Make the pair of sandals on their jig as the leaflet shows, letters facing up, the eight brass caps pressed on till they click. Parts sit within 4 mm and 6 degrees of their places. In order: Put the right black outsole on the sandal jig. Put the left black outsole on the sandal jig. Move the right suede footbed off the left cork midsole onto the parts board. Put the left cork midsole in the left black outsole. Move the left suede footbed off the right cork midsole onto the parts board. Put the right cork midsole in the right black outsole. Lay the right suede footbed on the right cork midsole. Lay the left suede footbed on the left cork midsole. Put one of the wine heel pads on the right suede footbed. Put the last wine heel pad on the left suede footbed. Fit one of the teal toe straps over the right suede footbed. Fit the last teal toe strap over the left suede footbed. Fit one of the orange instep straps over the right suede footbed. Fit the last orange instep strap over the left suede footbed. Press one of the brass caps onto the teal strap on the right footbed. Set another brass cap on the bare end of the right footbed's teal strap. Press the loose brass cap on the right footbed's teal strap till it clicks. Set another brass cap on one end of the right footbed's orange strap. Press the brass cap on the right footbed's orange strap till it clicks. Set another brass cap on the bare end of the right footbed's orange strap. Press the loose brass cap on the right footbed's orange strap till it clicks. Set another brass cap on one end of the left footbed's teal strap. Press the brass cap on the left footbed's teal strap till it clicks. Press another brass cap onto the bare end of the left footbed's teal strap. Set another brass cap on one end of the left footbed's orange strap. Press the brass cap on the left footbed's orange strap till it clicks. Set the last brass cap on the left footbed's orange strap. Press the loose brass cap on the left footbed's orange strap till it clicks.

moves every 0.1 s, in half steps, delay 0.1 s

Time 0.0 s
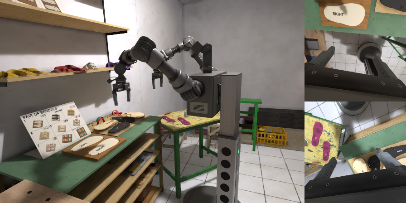C512 R511559665500600500444500417110e578469666 L450564549500600500556500583110e491484502

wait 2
R501504496498500500500
R499508492494502499500
R500514486490504498500
R499520482488506498500
R500524476484508497500e491524543
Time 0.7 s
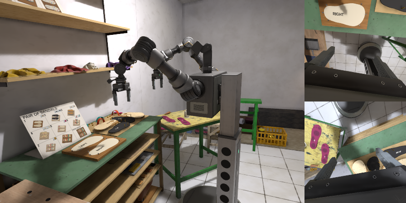C512 R511561662501600495442496418110e577471669 L450564549500600500556500583110e491484502

R501526470480510497500e490530555
R502528466476512496500e491538563
R503528462474514496500e491544565
R503528460470518495500e491552574
R503524460466520494500e495558578
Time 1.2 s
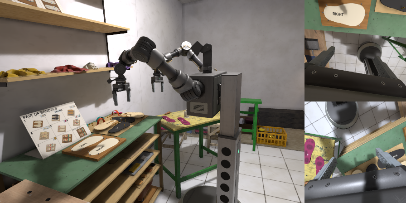C512 R511568653503597475433483427110e574481684 L450564549500600500556500583110e491484502

R504522462465524492500e496568583
R506516465463526490500e501580587
R505512470461530489500e507588590
R506506479460532487500e515598592
R506502491458536485500e523604589
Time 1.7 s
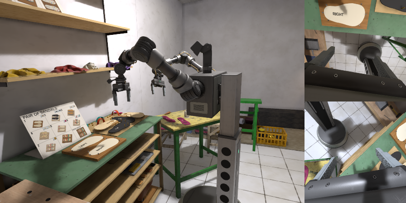C512 R512572645501584445417471453110e575500705 L450564549500600500556500583110e491484502

R506498503458540483500e532612585
R505498517459544481500e545618583
R508498534457546478500e556624577
R512500551457548476500e571624571
R515504567460552473500e582622563
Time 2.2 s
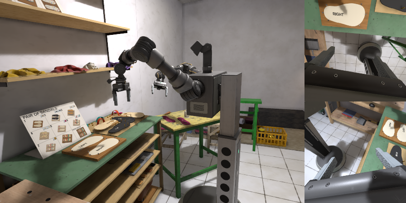C512 R514571651488561421403477497110e586529725 L450564549500600500556500583110e491484502

R520508583460554471500e595618551
R528514596463556467500e605608540
R538522608465558466500e616598532
R549528618468560464500e628588520
R560534624470560462500e634574509
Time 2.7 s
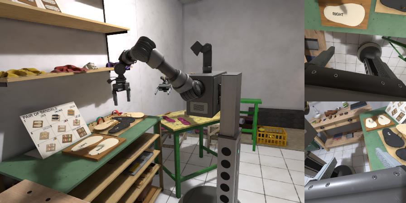C512 R521576675462542418412511546110e613555735 L450564550500600500556500583110e491484502

R572538626474560461500e634558501
R582538624477560459500e636540491
R593536622481560460500e634518487
R602532617483558458500e629498480
R609526612487558459500e624480477
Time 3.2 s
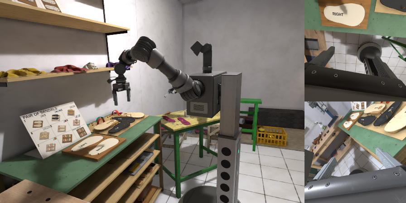C512 R542585706438546436455547576110e646563733 L450564550500600500556500583110e491484502

R612518603491554458500e613464471
R614512591495552459500e602446471
R612506578499548459500e588436471
R610504568503542458500e572424470
R608500557507536459500e558416469
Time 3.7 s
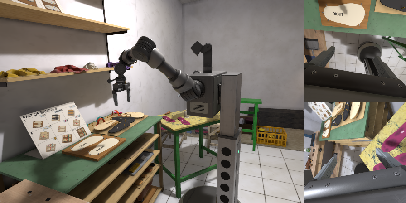C512 R572588730437569465514555582110e671549726 L450564550500600500556500583110e491484502

R604496546511530459500e544406469
R597494535513524458500e529400473
R589492526513518458500e512398476
R578488520513514460500e500400478
R568486516515510462500e490402478
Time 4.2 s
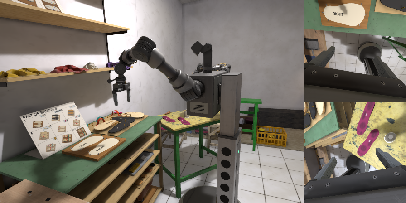C512 R593586737457588482543538582110e678525719 L450564550500600500556500583110e491484502

R561484513515506462500
R549482509512502466500
R540484505512500468500
R532484503511500471500
R524484502511500473500
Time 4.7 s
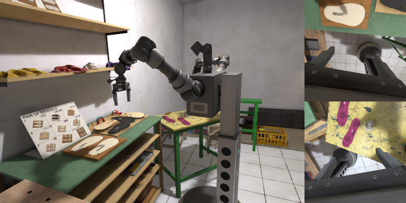C512 R604582739484598494553514584110e671505715 L450564549500600500556500583110e491484502

R518486501508500479500
R512488500507498483500
R510490500505498485500
R506494499504498489500
R504496499501500492500
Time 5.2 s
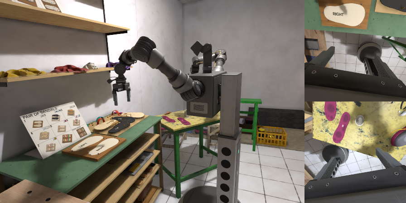C512 R607579739499600499553501585110e663496713 L450564549500600500556500583110e491484502

R502498500
hold
hold
hold
hold
Re494482489
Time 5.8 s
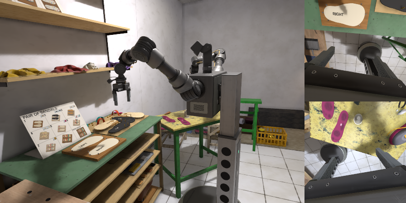C512 R608579739500600500553500585110e662495713 L450564550500600500556500583110e491484502

Re486462477
Re477448470
Re475450471
R503510482e490468478
R509526461
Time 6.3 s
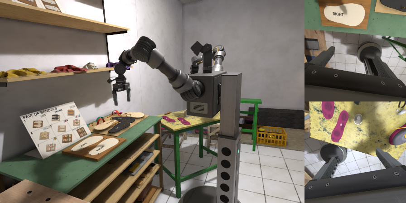C512 R608579738500600500553500585110e658485707 L450564549500600500556500583110e491484502

R515544436
R519558416
R520564408
R518562408e511516508
R513548425500500500500e499506506
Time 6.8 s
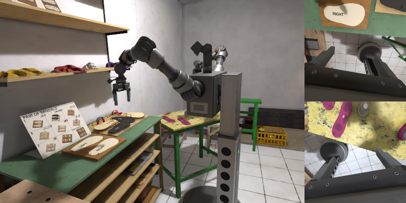C512 R612591721500600500553500585110e664490709 L450564550500600500556500583110e491484502

R508530453
R505522470498498500500e469472491
R508520475496498499500e396406458
R505512481498500500500e337376435
R497500491502502500500e371414449
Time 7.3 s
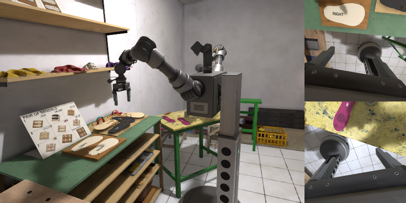C512 R615599711501600498553501585110e647476703 L451563550500600500556500583110e491484502

Re443468476
hold
hold
hold
hold
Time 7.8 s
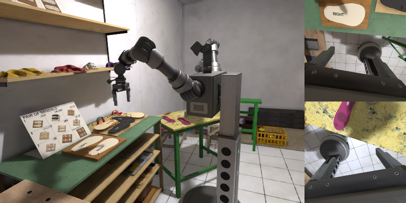C512 R614599710500600499553501585110e639472699 L451563550500600500556500583110e491484502

R496498499 B500500501
B500500507
B500500518
B500500532
R498500500 L502500498 B500500543
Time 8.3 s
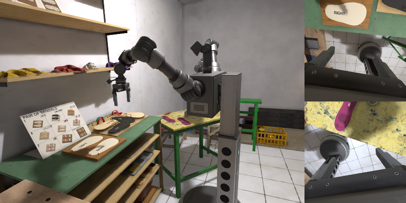C512 R609599711500600499550500586110e633472701 L451564544500600500553500585110e494484496

L499502494 B500500553
B500500562
R498498498 B500500570
L502498498 B500500574
B500500577
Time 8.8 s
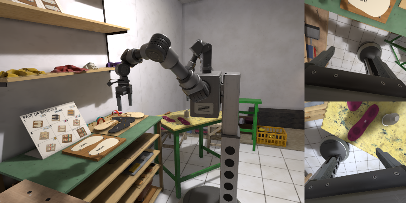C512 R579599708500600500530500595110e603472704 L462564510500600500533500595110e517484472

B500500577
B500500577
B500500573
R500500500 B500500567
B500500560
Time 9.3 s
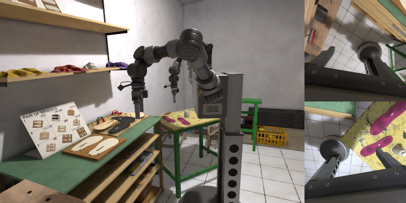C512 R544599695501600500502500600110e568472698 L487564473500600500505500600110e549484451

B500500552
R502500502 B500500542
L498500502 B500500530
B500500518
R502500502 L497500504 B502500506
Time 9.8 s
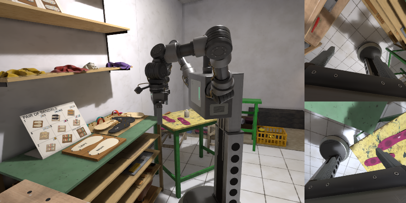C512 R526599683501600500486500599110e552472692 L505564455500600500489500599110e568484445

B510500500
B525500499
B539500499
R488504498 L486506498 B550500499
B557500499
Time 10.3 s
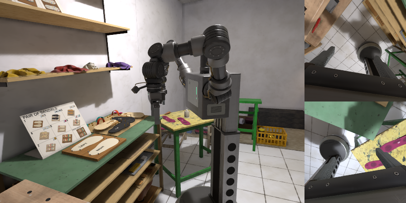C512 R514599682500600500485500599110e537472690 L495563454499600500488500599110e552484443

B559500499
B556500499
B546500499
B535500500
B520500500
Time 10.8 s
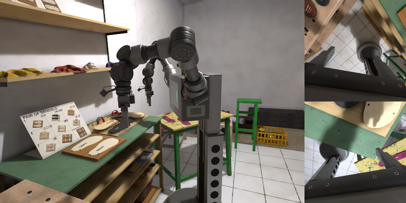C512 R485599679501600500486500599110e511472687 L464564451500600500489500599110e525484440

B507500502
B500500509
B499500521
B499500534
R494500497 L497504495 B500500544
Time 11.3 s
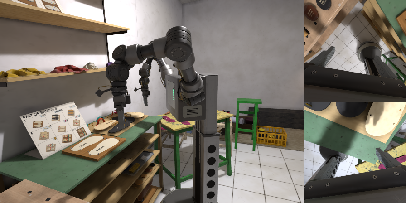C512 R477599674500600500480500598110e503472684 L469563445500600500483500599110e531484438

R495500495 B501500553
B500500561
L504498499 B500500568
R502498500 B500500574
B500500577
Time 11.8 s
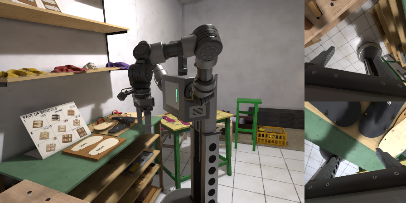C512 R458599654500600500461500592110e478472667 L497564428500600500463500593110e563484434

R498500498500498500500 B500500578
B500500579
B500500577
B500500573
B500500568
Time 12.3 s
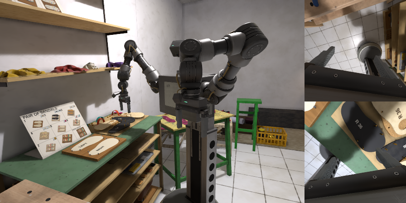C512 R438599620501600500435500576110e455472639 L541564415500600500438500579110e603484440

B500500562
B500500553
R500500502 B500500544
B500500532
R499500504 L498498502 B500500521
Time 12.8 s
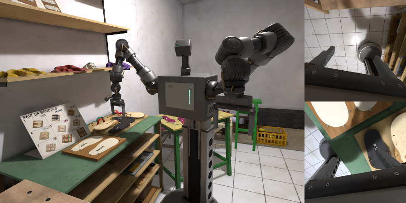C512 R431599594500600500421500561110e444472618 L574564414500600500423500564110e627484450

B500500510
R499502504500502500500 L494500501
L496500501
hold
hold
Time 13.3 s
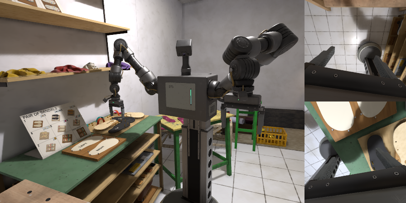C512 R431599591500600500420500560110e443473616 L577564415500600500422500562110e628484451

hold
hold
L500504500
Re511504508 L500510500e500510500
R500498500e517510517 L500516500e500518500
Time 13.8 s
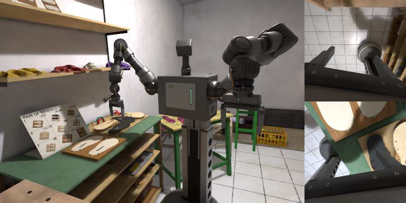C512 R431599591500600500420500560110e444473616 L577564415500600500422500562110e628485451

Re522514524 L500520500e500522502
Re524516526 L500524500e500526500
Re525522529 L500530500e500532500
Re529526533 L500536500e500536500
Re532532536 L500540500e500538502
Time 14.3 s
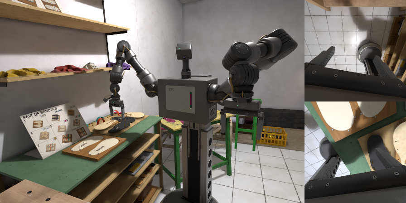C512 R431599591500600500420500560110e450478623 L577571415500600500422500562110e628492451

Re534536538 L500542500e500542502
Re534540538 L500544502e500546500
Re532542536 L500546500e502548500
Re531544534 L500548500e502548500
Re529546531 L500548500e500548500
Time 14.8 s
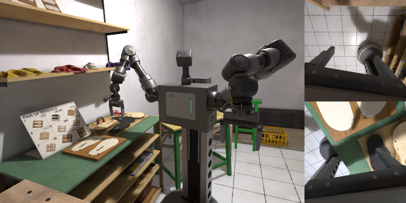C512 R431599591500600500420500560110e458487632 L577583415500600500422500562110e628503451

Re527546529 L500546500e500546500
Re524546526 L500546500e500546500
Re522546524 L500544500e500544500
Re519544520 L500542500e500542500
Re518540515 L500538500e502538500
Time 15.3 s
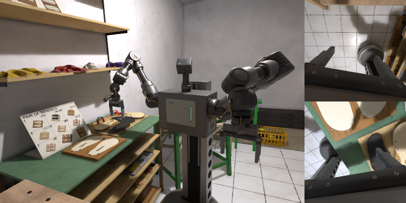C512 R431599591500600500420500560110e464499639 L577593415500600500422500562110e628514451

Re514534513 L500532500e502534500
Re510528510 L500526500e502528500
R500502500e507524507 L500522500e500522500
Re505518505 L500518500e500518500
L500512500e500512500
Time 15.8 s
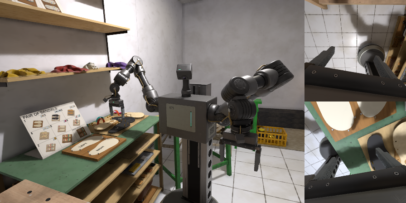C512 R431599591500600500420500560110e466506642 L577600415500600500422500562110e628521451

hold
hold
hold
R494514521500496500496e486520524
R487528542500492500500e471544550
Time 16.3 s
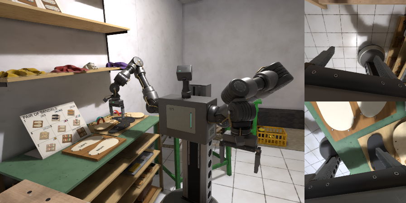C512 R431599592500600500420500559109e466507643 L577601415500600500422500562110e628521451

R481542566500488500500e458574578
R474550579500486500500e456592588
R473554587500482500500e472588582 L500500502
R473558589502482502500e493568566
R476560581502482502500e507542544
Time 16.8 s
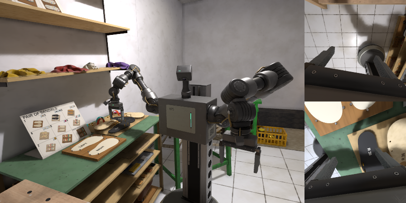C512 R425610609501600499413501550106e459526662 L577601415500600500422500562110e628522451

R482562568502486502500e505534531
R488558547502490500500e496530522
R491552527
R496532510
R500512502
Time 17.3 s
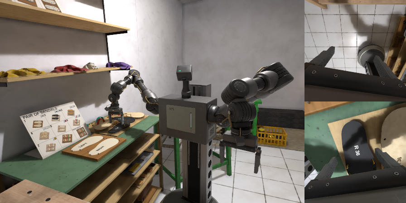C512 R422624621500600500409500542106e457533667 L577601415500600500422500562110e628522451

hold
hold
hold
R498514500
R498526500
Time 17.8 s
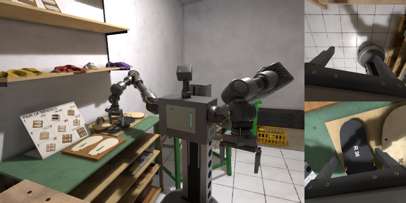C512 R422625621500600500409500542106e457534667 L577601415500600500422500562110e628522451

R500536500
R500538502500502500500
R500536502
R500528500
R500516500
